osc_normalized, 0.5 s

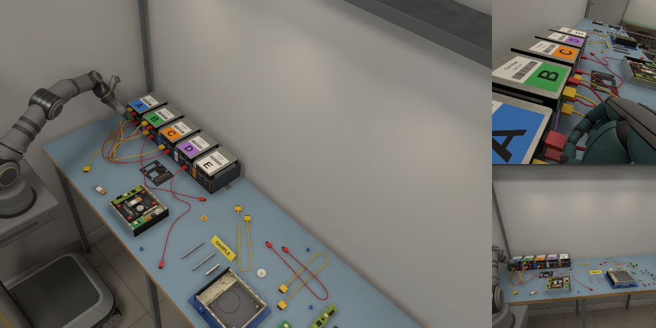R 620 146 78, 52 -1 -85, -20 -97 -11, 0, tips 15 30 90, 16 42 92, 6 37 53. Base. Camera -31 -1082 1203, 54 44 -72, 71 -70 10

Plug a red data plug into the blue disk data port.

[0.034, -0.008, 0.005, -0.012, -0.011, 0.142, 1.00, 0.001, 0.030, -0.016, 0.007, -0.025, -0.020, 0.000, 0.000, 0.000, 0.000, 0.000, 0.000]
